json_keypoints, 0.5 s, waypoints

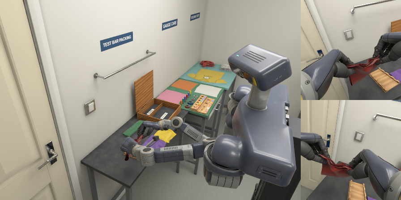R 578 -108 1044, 43 45 -78, 88 -3 47, 0, tips 13 36 125, 20 50 126, 4 51 126, -13 47 121, -28 49 109. L 583 -9 1043, 39 -49 -78, -88 3 -47, 0, tips 16 -37 126, 23 -51 126, 4 -53 127, -13 -47 122, -28 -49 109. Base. Camera 65 737 1831, 41 -78 -48, -88 -47 1
{"right": {"points": [525.4, -162.8, 1137.8, 568.8, -108.0, 1039.7, 586.5, -108.7, 1049.2], "thumb": [13.5, 35.7, 125.2], "index": [20.3, 50.3, 125.6], "middle": [3.7, 51.2, 126.5], "ring": [-12.6, 46.6, 121.4], "little": [-27.5, 49.1, 109.5]}, "left": {"points": [535.2, 49.7, 1136.6, 573.6, -8.8, 1038.7, 591.4, -9.5, 1048.1], "thumb": [15.9, -36.9, 125.9], "index": [23.4, -51.2, 126.0], "middle": [3.6, -52.8, 126.7], "ring": [-12.7, -46.9, 122.1], "little": [-27.6, -49.3, 109.3]}, "base": [0.0, 0.0, 0.000]}

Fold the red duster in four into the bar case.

{"right": {"points": [525.6, -163.4, 1137.6, 569.0, -108.5, 1039.7, 586.6, -109.1, 1049.1], "thumb": [17.0, 60.3, 116.1], "index": [19.6, 36.8, 120.0], "middle": [4.4, 43.3, 122.6], "ring": [-12.6, 46.4, 121.1], "little": [-27.3, 49.2, 109.4]}, "left": {"points": [535.5, 48.5, 1137.2, 574.0, -9.4, 1038.9, 591.6, -10.1, 1048.2], "thumb": [17.2, -63.4, 115.8], "index": [20.0, -37.6, 120.6], "middle": [4.8, -44.7, 122.8], "ring": [-12.7, -47.2, 122.0], "little": [-27.6, -49.4, 109.3]}, "base": [4.9, -52.8, 0.000]}
